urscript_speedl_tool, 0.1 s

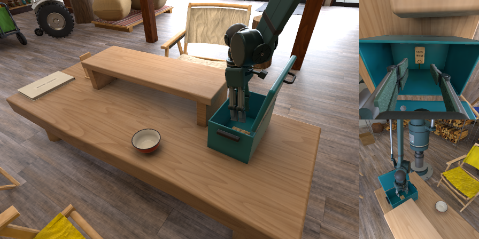R 227 564 701, 15 98 -11, 57 0 82, 70. Camera 1070, -4 65 76, 100 6 0

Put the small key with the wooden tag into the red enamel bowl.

speedl(in_tool([0.040, 0.002, 0.155, 0.00, 0.00, 0.00]), a=5)
rq_move(146)
